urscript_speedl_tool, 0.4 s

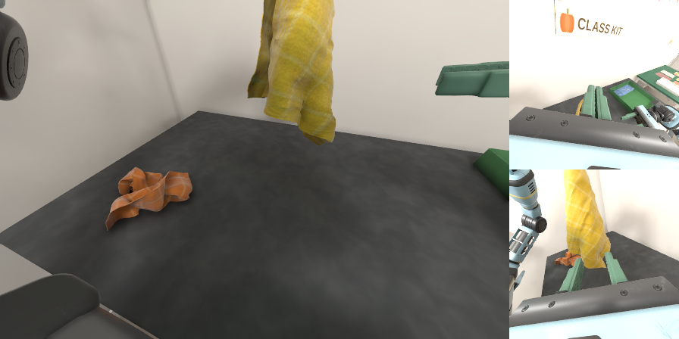R 216 44 203, -76 18 63, 64 1 77, 40. L 38 -189 326, 84 24 49, 51 0 -86, 1. Base. Head 20 40. Camera 324, 0 64 76, 100 0 0

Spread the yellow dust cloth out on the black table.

speedl(in_tool([0.000, 0.000, 0.000, 0.00, 0.00, -0.01]), a=5) # right
rq_move(162) # right
speedl(in_tool([0.001, 0.001, 0.002, 0.00, 0.00, 0.00]), a=5) # left
rq_move(255) # left
set_base([0.000, 0.000, 0.000])
set_head([-0.01, -0.04])
